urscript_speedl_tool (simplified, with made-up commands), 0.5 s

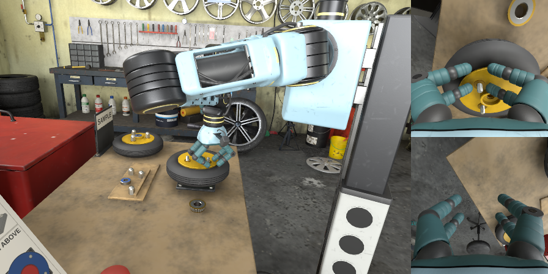R 37 256 1047, 0 100 0, -49 0 -87, 58, tips 18 -37 131, 19 37 131, -19 37 131, -19 -37 131. L 34 352 724, 0 100 0, -93 0 -36, 20, tips 19 18 109, 19 -18 109, -19 -19 109, -19 18 109. Base. Camera 426, 2 34 94, 100 -5 0

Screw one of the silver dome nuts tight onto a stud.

right: speedl(in_tool([0.000, 0.000, 0.000, 0.00, 0.00, 0.00]), a=5)
right: rq_move(122)
right: set_thumb([0.000, 0.000, 0.000])
right: set_index([0.000, 0.000, 0.000])
right: set_middle([0.000, 0.000, 0.000])
right: set_ring([0.000, 0.000, 0.000])
left: speedl(in_tool([0.000, 0.001, -0.070, 0.00, 0.00, 0.00]), a=5)
left: rq_move(208)
left: set_thumb([0.000, 0.000, 0.000])
left: set_index([0.000, 0.000, 0.000])
left: set_middle([0.000, 0.000, 0.000])
left: set_ring([0.000, 0.000, 0.000])
set_base([0.000, 0.000, 0.000])
